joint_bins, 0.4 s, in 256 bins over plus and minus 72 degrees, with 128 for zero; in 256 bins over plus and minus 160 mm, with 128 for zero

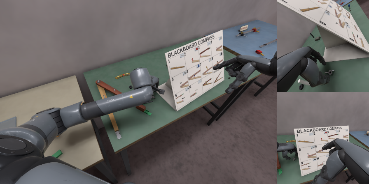R joints -48 137 48 112 138 -23 22, 564 -153 244, -12 49 -87, 97 25 1, 71, tips 17 -13 122, 29 105 124, 6 44 75, -13 40 67. L joints 28 40 -44 114 17 -74 55, 579 108 50, 5 -3 -100, -99 9 -5, 19, tips 17 -22 124, 26 -70 125, 6 -44 74, -13 -40 66. Torso joints 617. Base. Head 19 49. Camera 124 26 569, 62 22 -75, 33 -94 0

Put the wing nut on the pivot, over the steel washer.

128 128 128 128 128 128 128 187 128 128 128 128 128 128 128 128 128 128 128 128 128 128 128 127 127 129 128 48 128 131 129 129 125 129 128 128 130 128 128 130 128 128 128 128 128 128
